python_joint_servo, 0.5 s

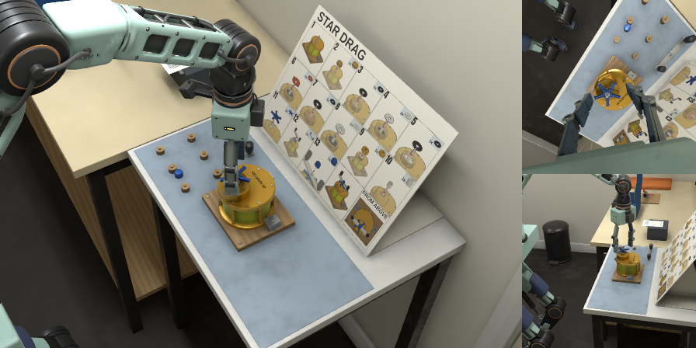R joints 10 32 14 93 -9 57 -132, 555 1 927, 0 0 -100, 67 75 0, 76. Torso joints 310. Base. Camera 116 -679 1857, 38 52 -76, 81 -58 1
arm.servo_j([0.176, 0.558, 0.241, 1.619, -0.150, 0.987, -2.299])
arm.gripper.move(0.076)
torso.move(0.310)
base.move(0.000, 0.000, 0.000)

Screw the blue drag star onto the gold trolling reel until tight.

arm.servo_j([0.291, 0.572, 0.404, 1.630, -0.260, 0.995, -2.917])
arm.gripper.move(0.044)
